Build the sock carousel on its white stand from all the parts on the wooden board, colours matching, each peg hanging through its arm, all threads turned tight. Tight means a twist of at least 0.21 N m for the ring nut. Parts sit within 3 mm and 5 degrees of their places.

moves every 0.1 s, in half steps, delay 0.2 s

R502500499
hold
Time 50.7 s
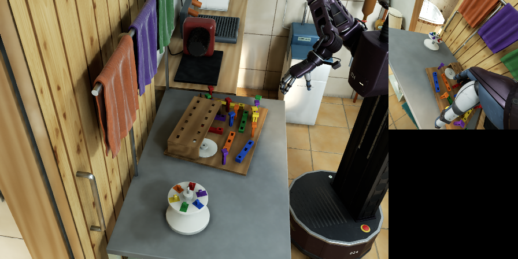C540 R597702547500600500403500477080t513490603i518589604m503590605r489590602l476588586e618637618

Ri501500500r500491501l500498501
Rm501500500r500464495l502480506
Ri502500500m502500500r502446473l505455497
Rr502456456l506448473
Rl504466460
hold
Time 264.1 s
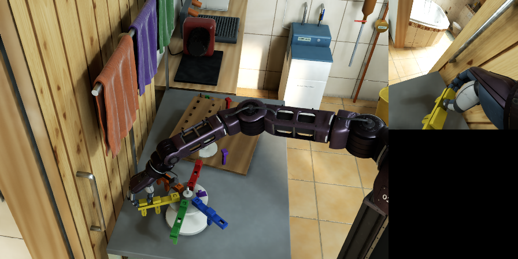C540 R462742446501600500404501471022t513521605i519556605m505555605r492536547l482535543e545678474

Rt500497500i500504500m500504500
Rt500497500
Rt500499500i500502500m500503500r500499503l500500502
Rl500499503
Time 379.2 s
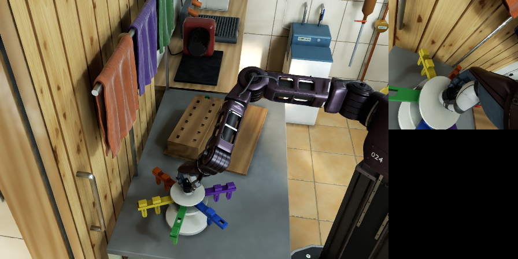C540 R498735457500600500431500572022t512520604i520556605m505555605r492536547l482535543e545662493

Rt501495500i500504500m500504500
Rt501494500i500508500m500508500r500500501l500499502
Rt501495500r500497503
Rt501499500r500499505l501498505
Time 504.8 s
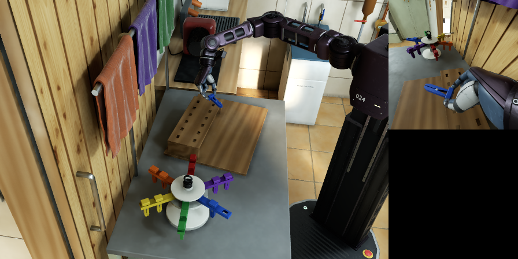C540 R519722564544585470421520442012t513522604i513556605m505538553r492536547l482536543e579669612

R514496380524450530500
R515496367524444537500
R518498363523442540500
R519498362520442542500
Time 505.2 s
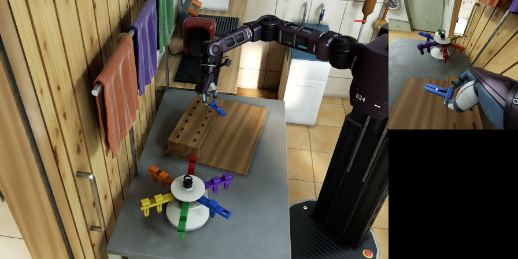C540 R520722549536593491435518426012t513522604i513556605m505538553r492536547l482536543e574672606

R520498364515444543500
R522498363509442544500e462510418
R521500366506442546500e469506421
R522500367503444546500
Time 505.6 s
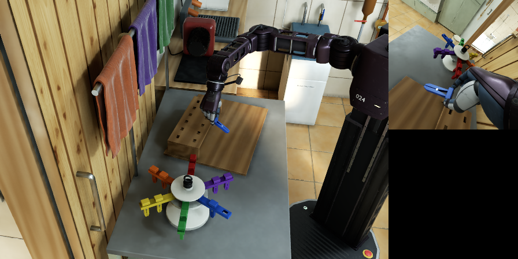C540 R522722519504599515467515407012t513522604i513556605m505538553r492536547l482536543e563676588

R522502370498444546500
R520502371494444546500
R520502371491444546500
R519500374487446544500
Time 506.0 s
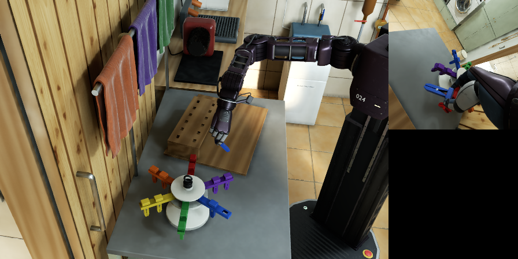C540 R524722496472595513496512401012t513522604i513556605m505538553r492536547l482536543e559677575

R518502375483446544500
R518504375479446542500
R515504379476446541500e504520429
R514502387475450535500
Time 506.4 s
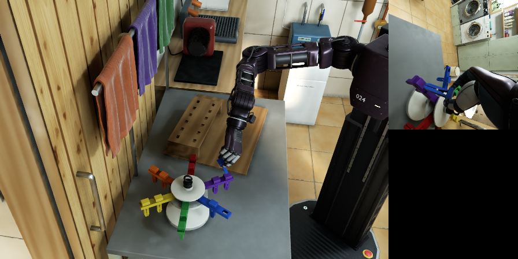C540 R526722470444582490530509405012t513522604i513556605m505538553r492536547l482536543e558681560

R509504399474456530500
R508516426481468522500
R504526457487480513500
R503522482
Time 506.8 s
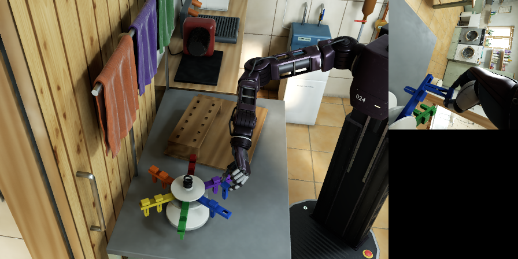C540 R528723446435563457559506420012t513522604i513556605m505538553r492536547l482536543e559685546

R501508494497498502500
hold
hold
hold
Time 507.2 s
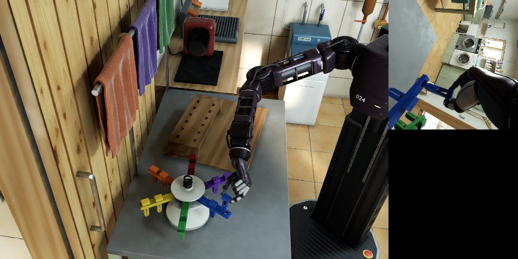C540 R528726440436556448566506425012t513522604i513556605m505538553r492536547l482536543e561690541

hold
R504498502
hold
R504498502
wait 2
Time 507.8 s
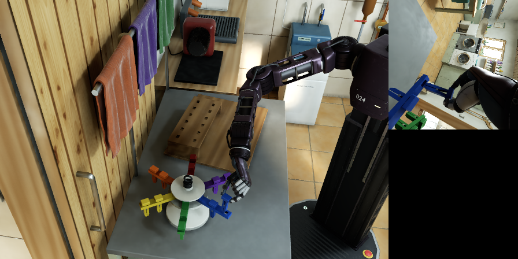C540 R528726440436556448566506425012t513522604i513556605m505538553r492536547l482536543e561689542

hold
R504498500499500498500
R504500500497500492500
R504502500496500490500
R504506500
R503508501
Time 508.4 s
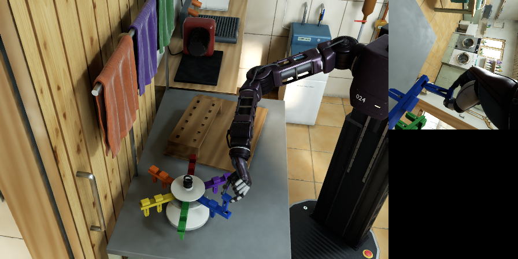C540 R529727440437558447566503425012t513522604i513556605m505538553r492536547l482536543e561690542

R503508501
R503508501
R503498501
R502496499
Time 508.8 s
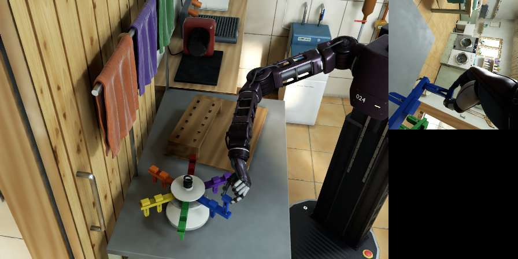C540 R529728440438558447566501425012t513522604i513556605m505538553r492536547l482536543e561691542

hold
hold
hold
hold
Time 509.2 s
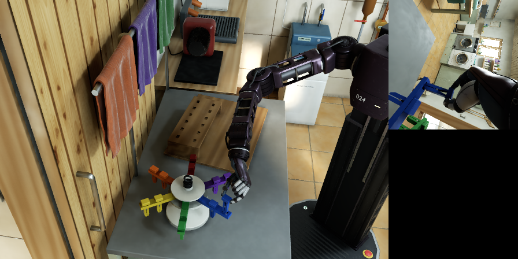C540 R529728440438558447566501425012t513522604i513556605m505538553r492536547l482536543e561691542

R503496501
R503492501
R503490501498500501500
R504494502497500502500
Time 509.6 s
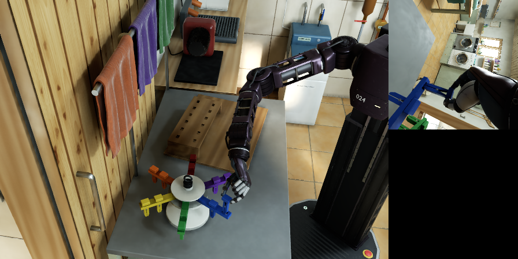C540 R529728440438558447566501425012t513522604i513556605m505538553r492536547l482536543e561691542

R505498504495500503500
R506504501
R504506500
R503510498
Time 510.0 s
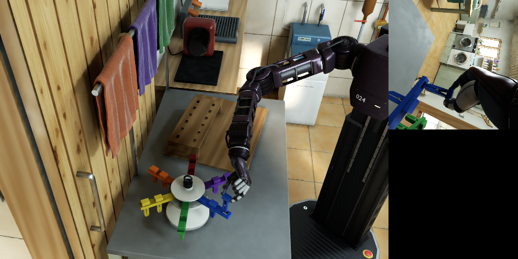C540 R529727441438557446566501425012t513522604i513556605m505538553r492536547l482536543e561691543

R503508501
R503508501
R503498501
Rt503513496
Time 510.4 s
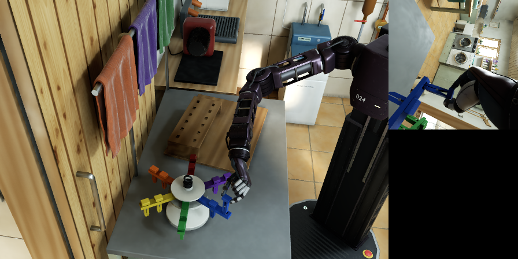C540 R529728441437556445566500425012t512522604i513556605m505538553r492536547l482536543e562693543

hold
hold
hold
hold
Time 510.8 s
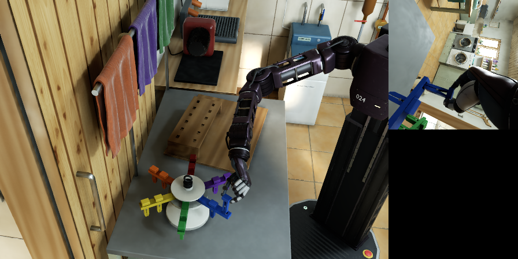C540 R529728441437556446566500425012t513522604i513556605m505538553r492536547l482536543e561692543

R503498501
R503494501
R503492501
R503492498503500498500
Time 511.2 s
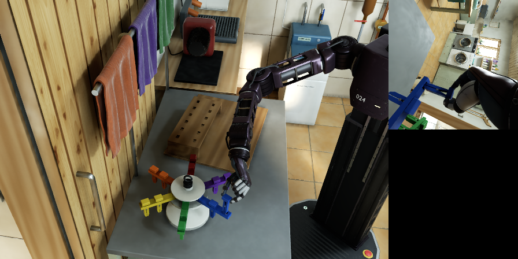C540 R529728441437556446566500425012t513522604i513556605m505538553r492536547l482536543e561692543

hold
R504500500
R503506501
R503508501
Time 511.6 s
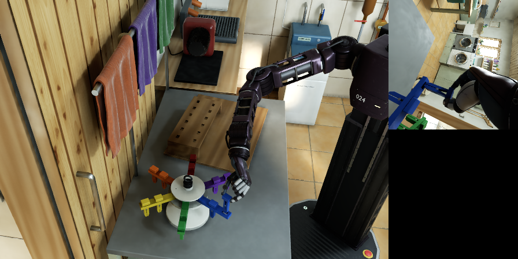C540 R529727441438558446566501425012t514522604i513556605m505538553r492536547l482536543e561691543

R502508499
R503508501
R503510501
R503508501
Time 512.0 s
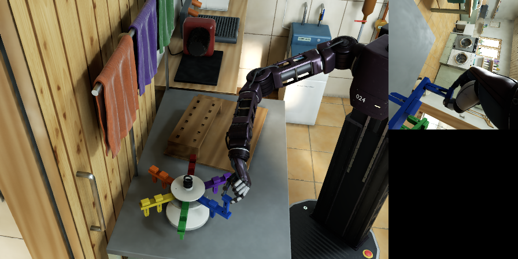C540 R529729441438558446566501425012t514522604i513556605m505538553r492536547l482536543e562693542

R504508500t500513497
hold
hold
hold
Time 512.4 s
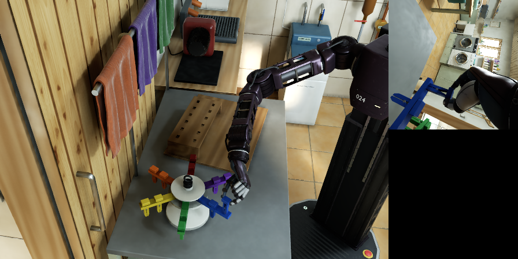C540 R529730441438557446566501425012t514522604i513556605m505538553r492536547l482536543e562693542

R503496501
R503492501
R502488499
R502488499
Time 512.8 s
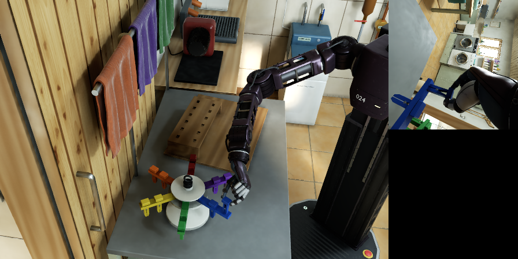C540 R529731441438558446566501425012t513522604i513556605m505538553r492536547l482536543e562694542

R503488501
R503488501
R504486500
R504486500
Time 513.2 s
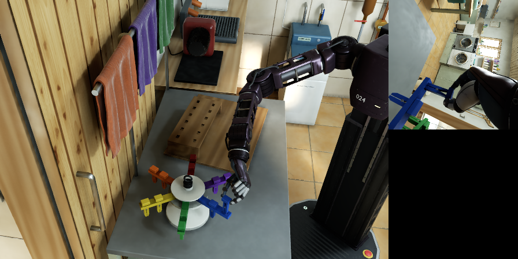C540 R529729441438557446566501425012t513522604i513556605m505538553r492536547l482536543e562693542

R504490500
R503494501496498500500
R503498501489498502500
R502500503488498503500
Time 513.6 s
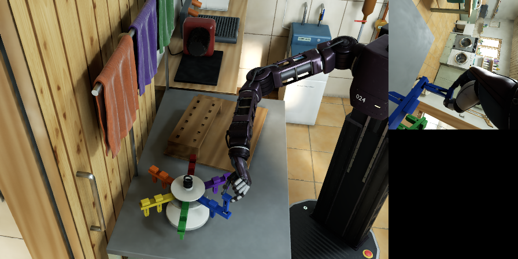C540 R529727441438557446566501425012t513522604i513556605m505538553r492536547l482536543e561691543

R502502503489498502500
R503504501494498502500
R502506499
R504508500
